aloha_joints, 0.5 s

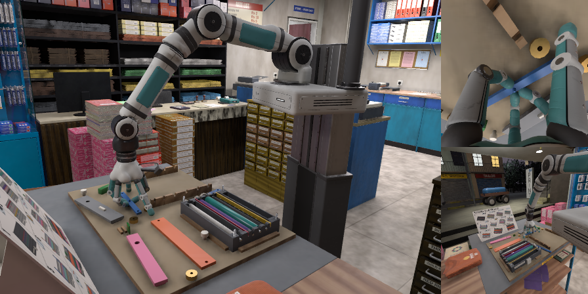R joints -9 70 75 0 35 -7, 663 94 18, 0 0 -100, 96 27 0, 15, tips 0 -15 132, 102 -33 139, 9 13 133, -8 13 133, -101 -33 139. Torso joints 886. Base. Camera 689 1080 485, -30 -91 -27, -95 31 2
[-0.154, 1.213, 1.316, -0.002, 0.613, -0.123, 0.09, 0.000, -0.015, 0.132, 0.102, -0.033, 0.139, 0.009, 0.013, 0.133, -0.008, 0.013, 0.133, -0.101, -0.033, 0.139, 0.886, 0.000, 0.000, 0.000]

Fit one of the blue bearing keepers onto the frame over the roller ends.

[-0.181, 0.978, 1.571, 0.007, 0.576, -0.446, 0.00, 0.000, -0.010, 0.129, 0.100, -0.032, 0.140, 0.006, 0.009, 0.129, -0.006, 0.007, 0.129, -0.099, -0.032, 0.141, 0.886, 0.000, 0.000, 0.000]
